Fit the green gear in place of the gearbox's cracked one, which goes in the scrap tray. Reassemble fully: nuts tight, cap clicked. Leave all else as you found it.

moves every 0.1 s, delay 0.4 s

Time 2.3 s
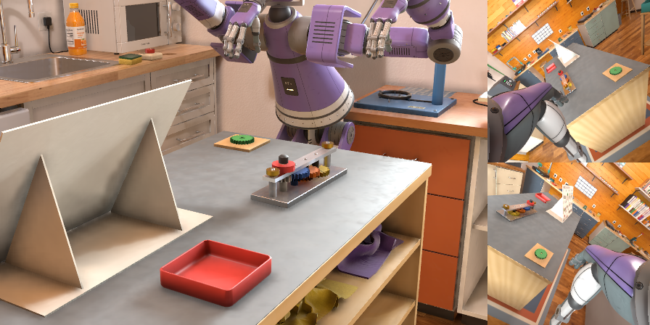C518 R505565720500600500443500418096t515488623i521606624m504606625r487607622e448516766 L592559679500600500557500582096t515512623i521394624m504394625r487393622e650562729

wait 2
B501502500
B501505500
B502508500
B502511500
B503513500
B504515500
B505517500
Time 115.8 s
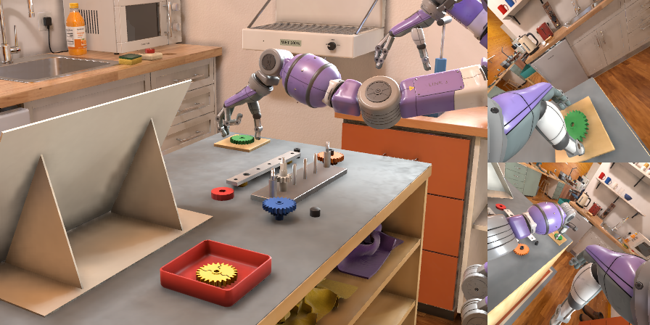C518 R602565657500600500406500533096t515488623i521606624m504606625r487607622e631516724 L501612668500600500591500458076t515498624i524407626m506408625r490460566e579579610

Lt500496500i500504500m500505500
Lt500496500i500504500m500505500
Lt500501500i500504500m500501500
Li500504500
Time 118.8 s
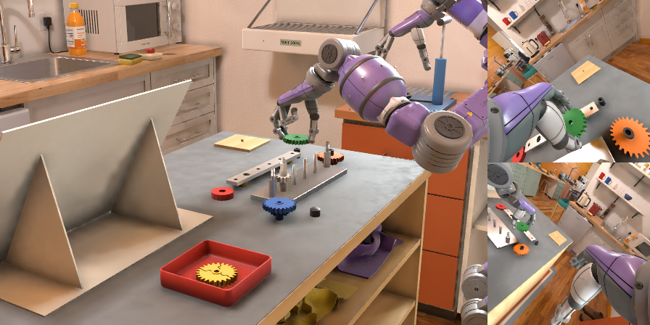C518 R602565657500600500406500533096t515488623i521606624m504606625r487607622e631516724 L535597609499600500583501444057t515491624i524419625m506419625r490457555e600583546

L502506496
hold
hold
hold
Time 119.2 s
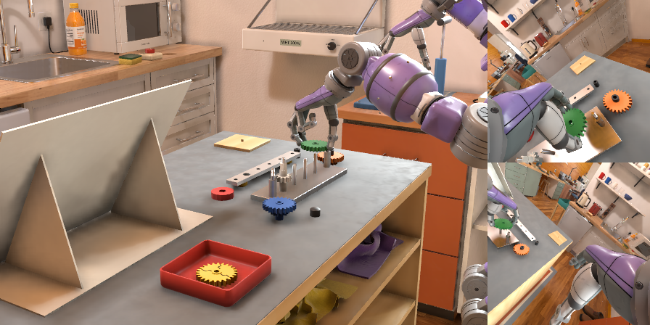C518 R602565657500600500406500533096t515488623i521606624m504606625r487607622e631516724 L541598598499600500581500441057t515491624i524419625m506419625r490457555e610576535

hold
L500501499500501500500
L500502498
L500502498
L501503499
L501505500
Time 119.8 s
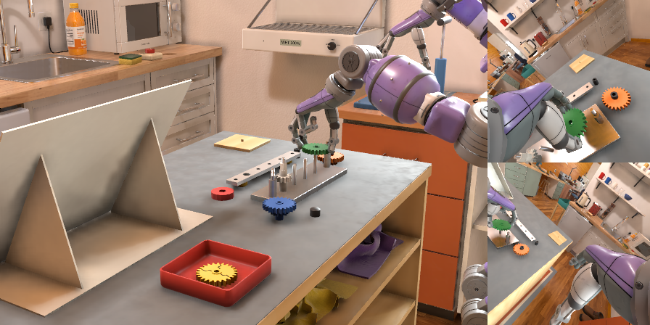C518 R602565657500600500406500533096t515488623i521606624m504606625r487607622e631516724 L541599598500600500581500441057t515491624i524419625m506419625r490457555e611576535

L500505500
L500500500
hold
hold
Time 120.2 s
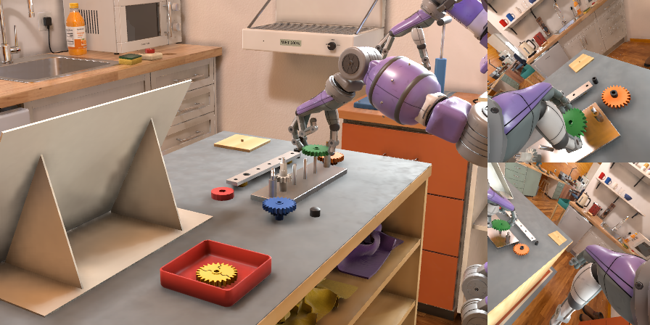C518 R602565657500600500406500533096t515488623i521606624m504606625r487607622e631516724 L542600598500600500580500441057t515491624i524419625m506419625r490457555e612576534

L500500500
hold
hold
hold
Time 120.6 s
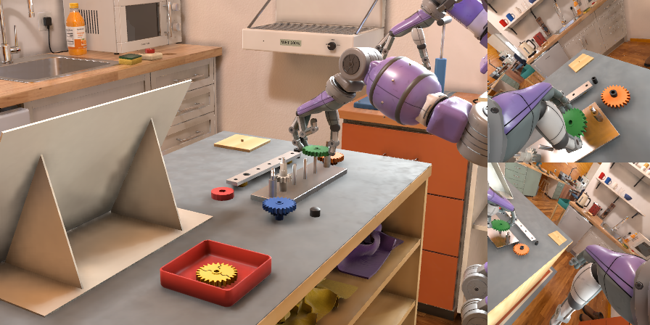C518 R602565657500600500406500533096t515488623i521606624m504606625r487607622e631516724 L542600598500600500580500441057t515491624i524420625m506419625r490457555e611576534

hold
L499501499
L500501499
hold
L501501500
L501501501
L500501501
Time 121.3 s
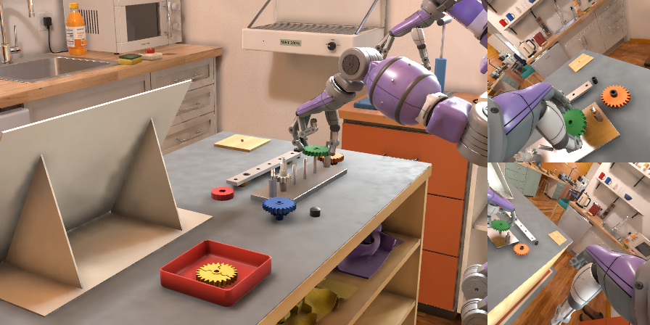C518 R602565657500600500406500533096t515488623i521606624m504606625r487607622e631516724 L541600597500600500580500441057t515491624i524419625m506419625r490457555e612576534

L499501501
L498501501
L498501500
L499501498
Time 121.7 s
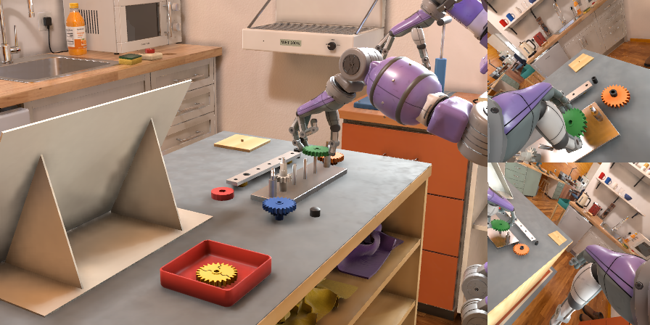C518 R602565657500600500406500533096t515488623i521606624m504606625r487607622e631516724 L542600598500600500580500441057t515491624i524420625m506419625r490457555e612576534

hold
L500501498
hold
hold
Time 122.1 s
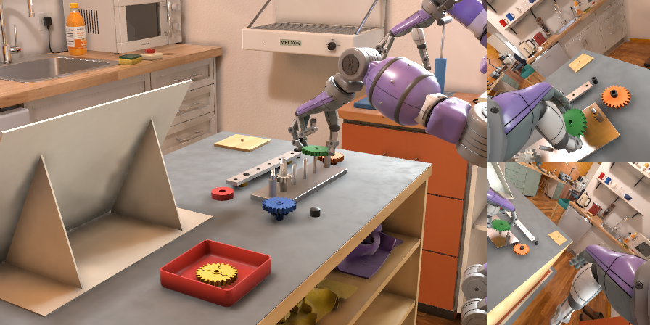C518 R602565657500600500406500533096t515488623i521606624m504606625r487607622e631516724 L541600598500600500580500440057t515491624i524420625m506419625r490457555e611576534

hold
hold
L500500499
hold
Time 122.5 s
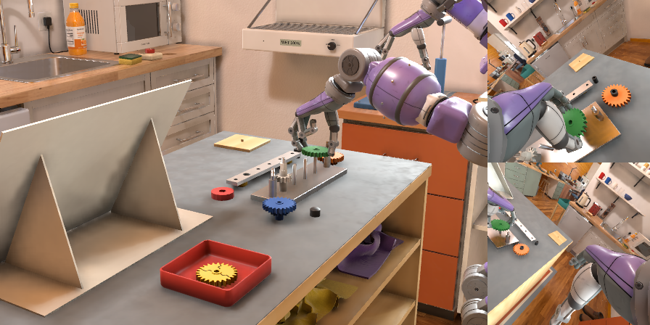C518 R602565657500600500406500533096t515488623i521606624m504606625r487607622e631516724 L541600597500600500580500441057t515491624i524420625m506419625r490457555e612576534

L501501499
hold
L502501500
L502501501
hold
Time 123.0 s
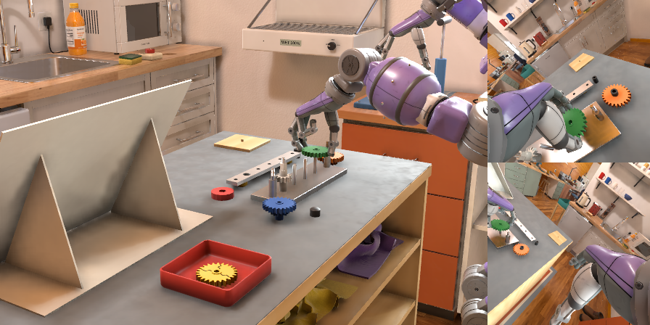C518 R602565657500600500406500533096t515488623i521606624m504606625r487607622e631516724 L541600597500600500580500441056t515490625i524419625m506419625r490457555e612576534

L501501502t503486499i498509499
L500501502
L499501502
L499501501
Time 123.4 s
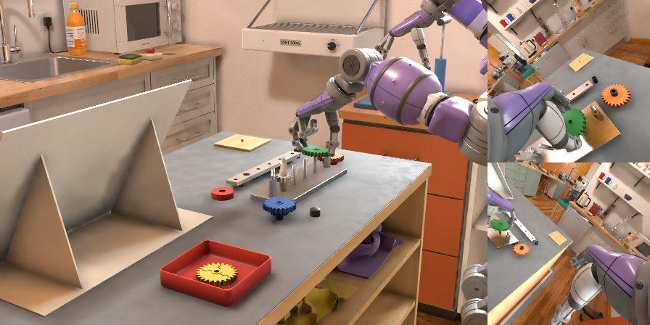C518 R602565657500600500406500533096t515488623i521606624m504606625r487607622e631516724 L542600597499600500580500441056t514490624i524419625m506419625r490457555e612576534

L499501500
L499501499
L499501498
L500500498
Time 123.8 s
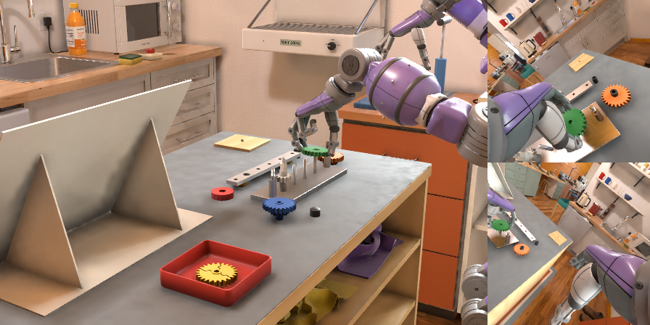C518 R602565657500600500406500533096t515488623i521606624m504606625r487607622e631516724 L541600597500600500580500441057t516491625i523419625m506419625r490457555e611576534

L501499498t500484498
L502500499
L503501500
L503501500t499486499
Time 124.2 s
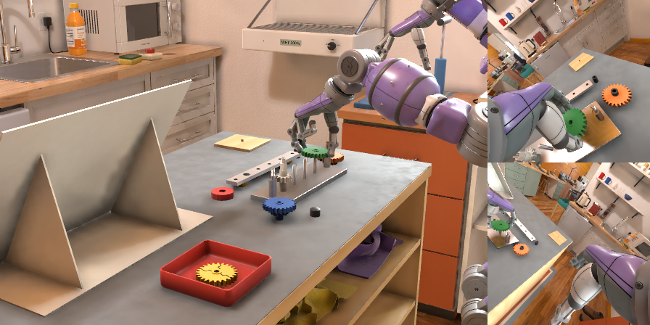C518 R602565657500600500406500533096t515488623i521606624m504606625r487607622e631516724 L541601597500600500580500441057t517491625i523419625m506419625r490457555e612576534

L503501500
L502501500
hold
hold
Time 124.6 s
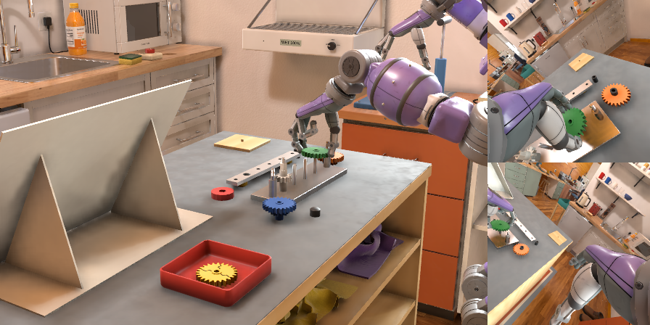C518 R602565657500600500406500533096t515488623i521606624m504606625r487607622e631516724 L542601597499600500580500440056t515489624i523418625m506418625r490457555e612575533

hold
L502502500
L502504500t503487499i499511499m501509499
L501506500
L501507500
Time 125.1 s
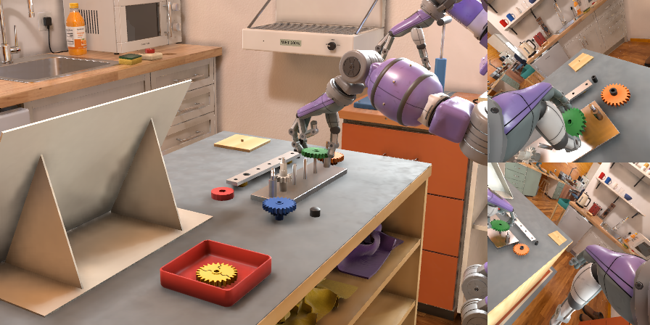C518 R602565657500600500406500533096t515488623i521606624m504606625r487607622e631516724 L542601597499600500580500440056t514489624i523418625m506418625r490457555e613575533

L502507500
L502506500
L502506500
L502507500
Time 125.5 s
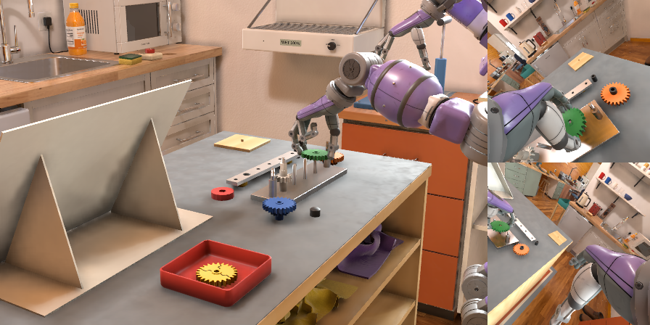C518 R602565657500600500406500533096t515488623i521606624m504606625r487607622e631516724 L542603597499600500580500441056t514489624i524418625m506418625r490457555e613576533

L502507500
L502507500t504487499
L502507500
L502507500
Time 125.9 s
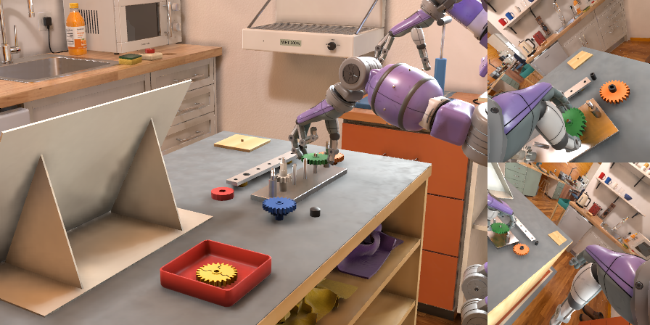C518 R602565657500600500406500533096t515488623i521606624m504606625r487607622e631516724 L542605597499600500580500441056t514489624i524418625m506418625r490457555e613576533

L502507500
L502507500
L502507500
L502507500
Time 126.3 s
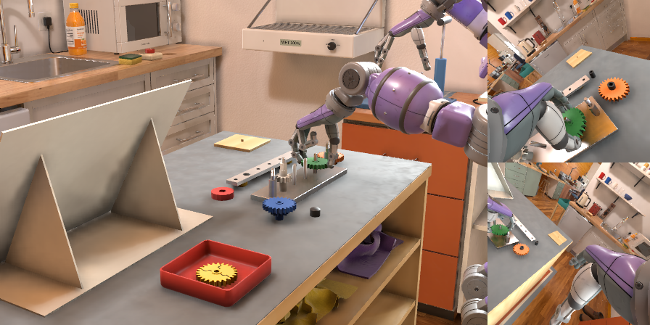C518 R602565657500600500406500533096t515488623i521606624m504606625r487607622e631516724 L542608597499600500580500441056t514489624i524418625m506418625r490457555e614576533

L502507500
L502506500
hold
hold
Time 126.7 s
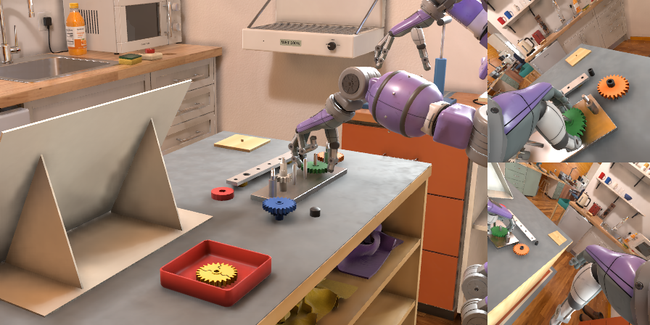C518 R602565657500600500406500533096t515488623i521606624m504606625r487607622e631516724 L542610597499600500580500441056t515489624i524418625m506418625r490457555e614577532

hold
L502502501t502493500i499505500m500505499
Lt499500500i500501500m500501500
L502502500t500501500i500499500m500499500
Lt500502500i500499500m500498500
Lt501502500i500498500m500498500
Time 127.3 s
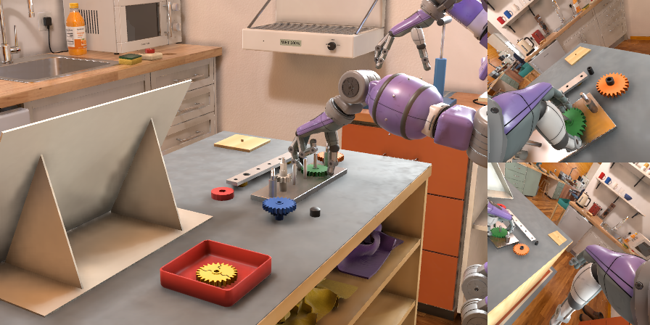C518 R602565657500600500406500533096t515488623i521606624m504606625r487607622e631516724 L541611597499600500580500441056t515489624i524418625m506418625r490457555e615577532

L501501500t501503500i500498500m500498500
L501498500t501506500i500494500m501494500r500501504
L500494500t501505500i500494500m501494500r500501505
L500488500t500503500i500496500r500501505
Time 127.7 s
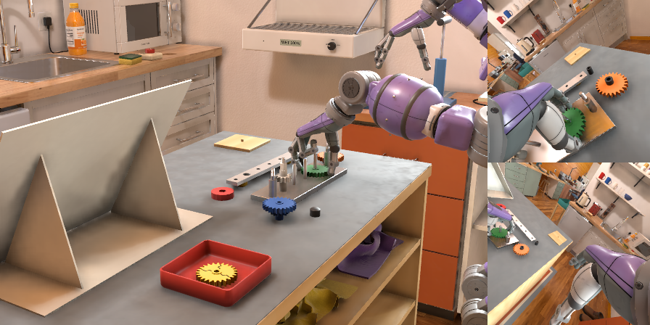C518 R602565657500600500406500533096t515488623i521606624m504606625r487607622e631516724 L542612597499600500580500441061t514491624i524416625m505415625r490457555e615577532

L500482500i500499500m500499500r500501506
L500478500m500501500r500501505
L499477500i500501500r500501504
L499485500
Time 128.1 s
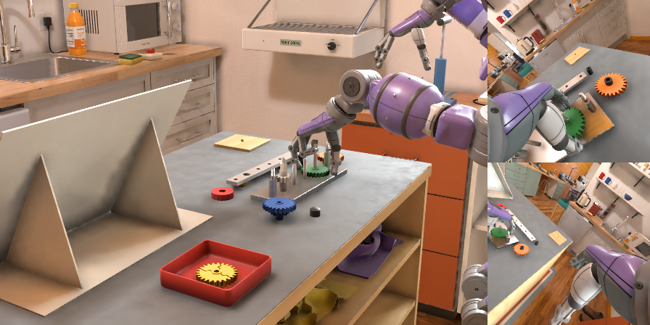C518 R602565657500600500406500533096t515488623i521606624m504606625r487607622e631516724 L542610597500600500580500441072t515496624i524410625m506409625r490458559e614576532

L500495500
Lr500500501
hold
Lt500496500i500502500m500503500
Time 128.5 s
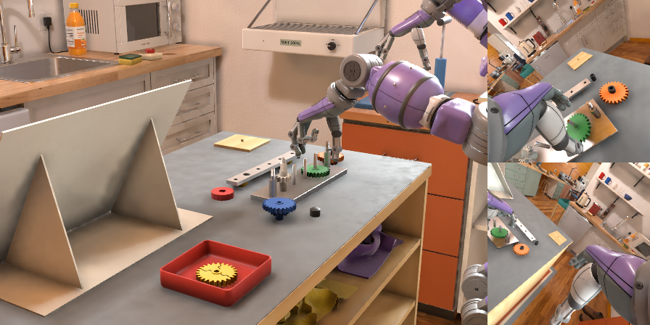C518 R602565657500600500406500533096t515488623i521606624m504606625r487607622e631516724 L542601597500600500580500440072t515497624i524410625m506410625r490459565e612576533

L500499500t500491500i500508500m500508500
L499497501t500487500i500512500m500512500
L499491504t500488500i500512500m500512500
L498485509t500497500i500501500m500502500
L496485522t501484498i499507499m500507498r500500498
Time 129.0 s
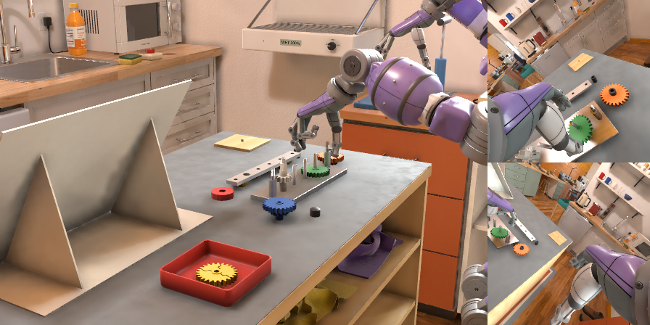C518 R602565657500600500406500533096t515488623i521606624m504606625r487607622e631516724 L542601597500600500580500441066t515493624i524413625m506413625r490460566e612575533

L494489537t500498500i500504500m500504500r500501500
L492494547500499500500t500498500r500501500
L492498549t501490498i500507499m500506499r500500499
L492501550t500501500i500501500m500501500r500499500
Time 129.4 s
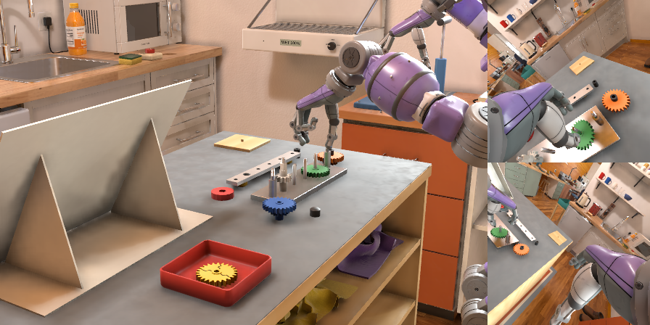C518 R602565657500600500406500533096t515488623i521606624m504606625r487607622e631516724 L541595602500600500580500441045t515482624i524422625m506422625r490460566e607578538

L492504549500499500500i500499500m500499500
L493514543r500500501
L495524533
L498527519
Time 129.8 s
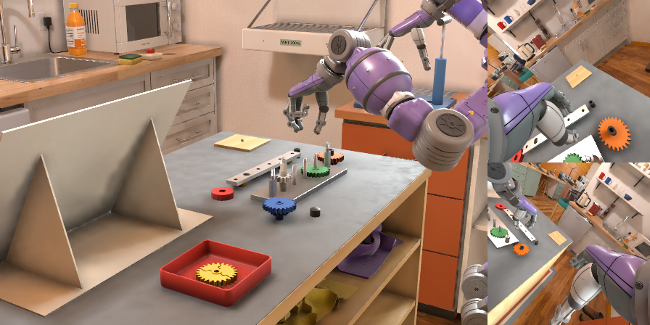C518 R602565657500600500406500533096t515488623i521606624m504606625r487607622e631516724 L538594622500600500581500441028t516473623i524430625m506430624r490460565e593584555

L499524508
L500515502
L500508500
hold
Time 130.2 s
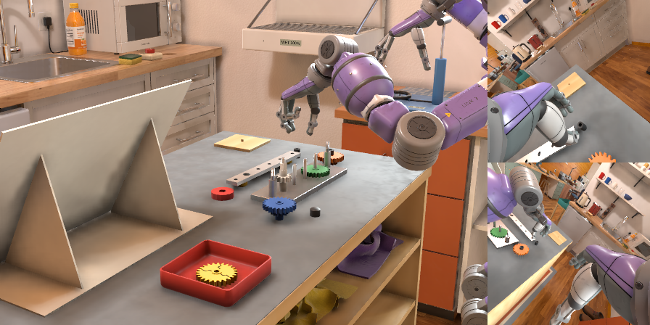C518 R602565657500600500406500533096t515488623i521606624m504606625r487607622e631516724 L536602637501600499582499442038t515479624i524427625m506427625r490460566e589589566

L500502500
hold
hold
hold
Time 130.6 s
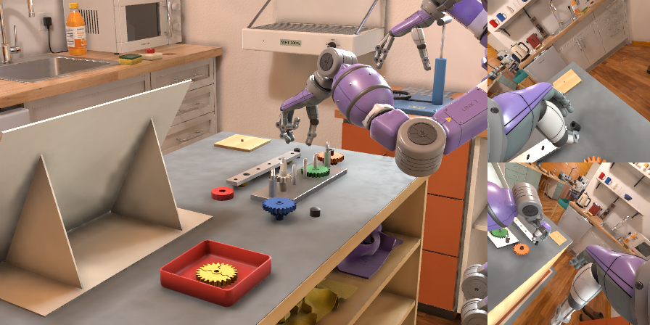C518 R602565657500600500406500533096t515488623i521606624m504606625r487607622e631516724 L536607638500600500581500442038t515479624i524427625m506427625r490460566e590591566

L499507499500499500500t500495500i500505500m500504500
L498514498
L498515498m500504500
L498511499501500500500t500497500i500505500m500504500
L499507500t500497500m500504500
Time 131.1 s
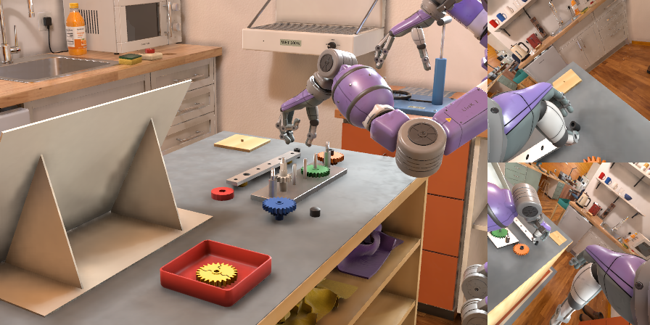C518 R602565657500600500406500533096t515488623i521606624m504606625r487607622e631516724 L536607638500600500582500442037t515479624i524427625m506427625r490460566e590592565

L499504500i500505500m500504500
Lt500497500i500505500m500504500
Lt500497500i500505500m500504500
Lt500497500i500505500m500504500
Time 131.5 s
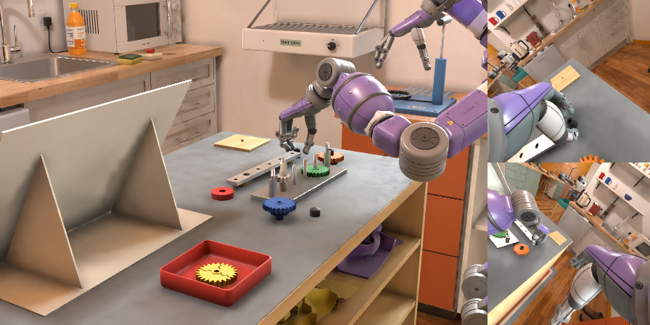C518 R602565657500600500406500533096t515488623i521606624m504606625r487607622e631516724 L535613637500600500582500443026t515474624i524434625m506432625r490460566e592594564

Lt500496500i500505500m500504500
Li500505500m500505500
Lt500496500i500505500m500505500
Lt500496500i500506500m500505500
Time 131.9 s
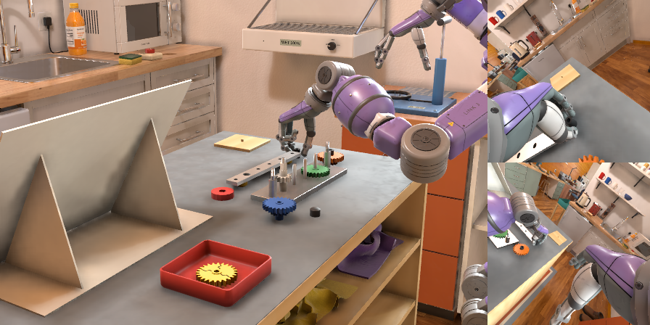C518 R602565657500600500406500533096t515488623i521606624m504606625r487607622e631516724 L535614637500600501582500443017t515471624i524440625m506437625r490460566e592594564

Lt500499500i500501500m500500499
L500500500t500494498i499502498m500502498r500500498
L500499500r500500497
L500495500t501492498i499504499m500504499
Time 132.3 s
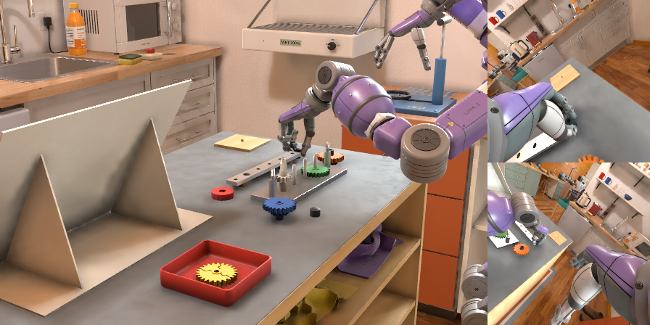C518 R602565657500600500406500533096t515488623i521606624m504606625r487607622e631516724 L535614637500600501582500443010t515468624i524445626m506442626r490460566e592594564

L500486500r500500497
L500475498t501494499r500500497
L501462494
L502454487
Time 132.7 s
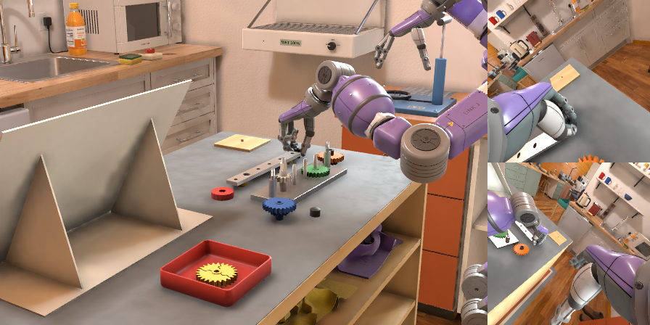C518 R602565657500600500406500533096t515488623i521606624m504606625r487607622e631516724 L535613637500600500582500443008t515467624i524445625m506442625r490460564e592594565

L505459473500501500500r500499498e500478483
L508472460
L509486450
L510496445
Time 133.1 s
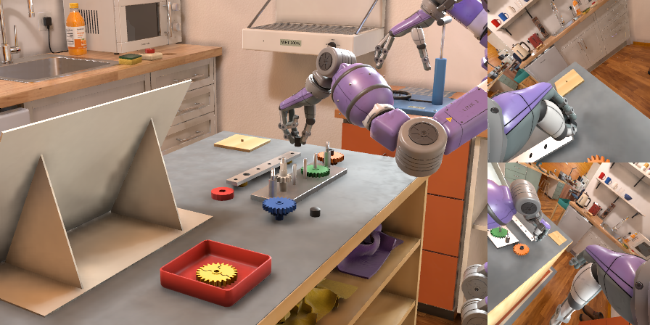C518 R602565657500600500406500533096t515488623i521606624m504606625r487607622e631516724 L535600635500600501582500443008t515467624i524446626m506443625r490460561e589588565

L510504444500501499500
L510508449
L507513463
L503517480
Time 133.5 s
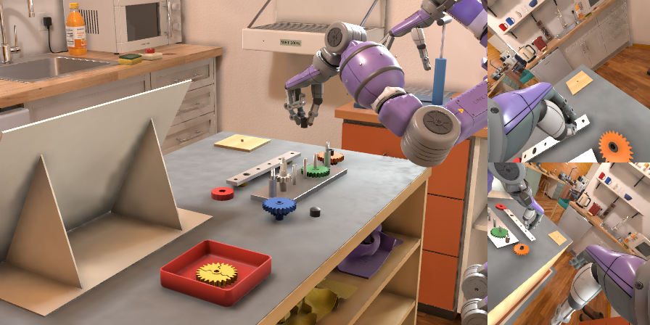C518 R602565657500600500406500533096t515488623i521606624m504606625r487607622e631516724 L538590617500600501582501442008t515467625i524446626m506443625r490459559e597582549

L501514493
L500508498
hold
hold
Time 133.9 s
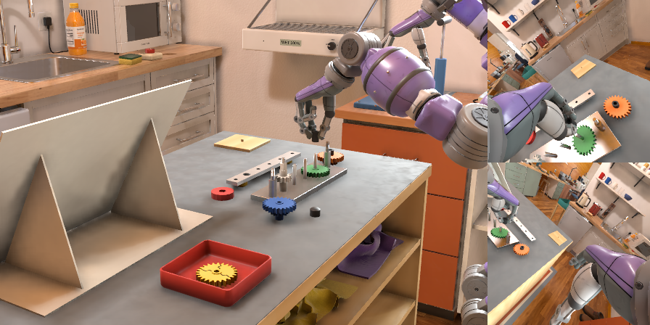C518 R602565657500600500406500533096t515488623i521606624m504606625r487607622e631516724 L542594598500600501581500441008t515467625i524446626m506443625r490459559e610577536

L500501500
hold
hold
hold
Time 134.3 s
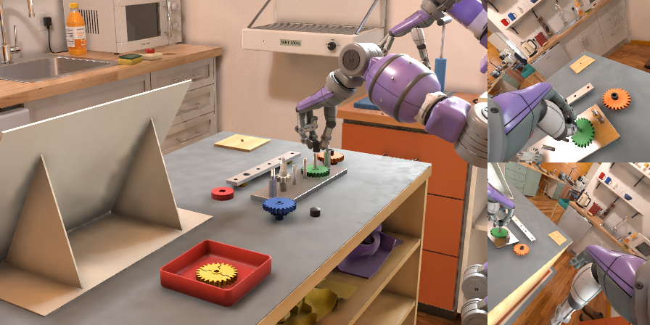C518 R602565657500600500406500533096t515488623i521606624m504606625r487607622e631516724 L542597597501600501581500441008t515467625i524446626m506443625r490459559e611577535

L500501500500501501500t502493498m500503499
L500503501
L500504500500500500500
L500505500
L500506500
